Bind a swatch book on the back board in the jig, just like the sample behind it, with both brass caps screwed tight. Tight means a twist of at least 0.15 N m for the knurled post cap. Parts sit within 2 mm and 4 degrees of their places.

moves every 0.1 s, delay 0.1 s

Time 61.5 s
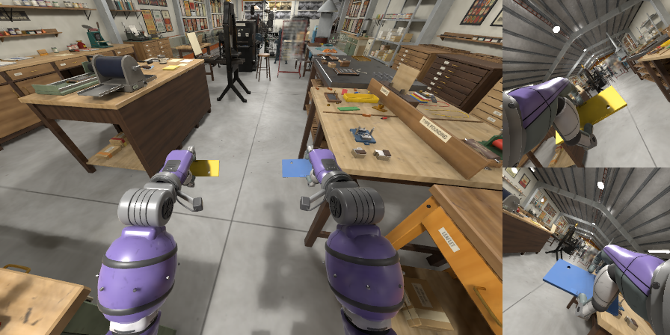C542 R543588346499579562500438579032t516515611i515579612m506545562r490543556e551610238 L455588345499579561501561421027t516481607i516422608m506455563r490457556e448610238 E500542

hold
hold
B503500500
B508500500
B514501499
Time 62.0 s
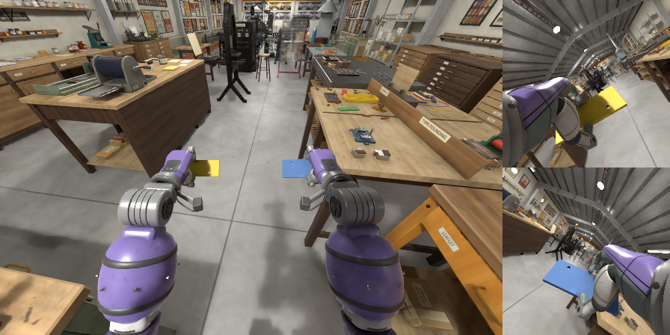C542 R543588346499579562500438579032t516515611i515579612m506545562r490543556e551610239 L455588346499579562501562421027t516481607i516422608m506455563r490457556e448610238 E500542

B520501499
B526501499
B532501499
B537501499
B542501499
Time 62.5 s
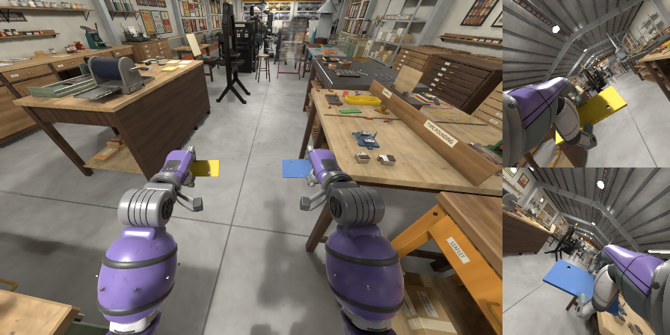C542 R543588346499579562500438579032t516515611i515579612m506545562r490543556e551610239 L455588346499579562501562421027t516481607i516422608m506455563r490457556e448610238 E500542

B546502498
B551502498
B556502498
B560502498
B564502497
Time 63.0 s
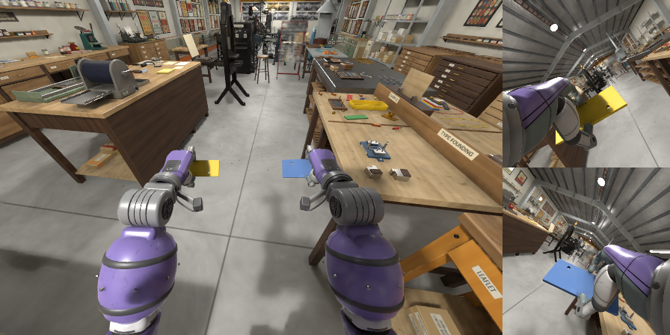C542 R543588346499579562500438579032t516515611i515579612m506545562r490543556e551610239 L455588346499579562501562421027t516481607i516422608m506455563r490457556e448610238 E500542

B565502497
B567503498
B570503498
B571503497
Rt499514496 B572502497
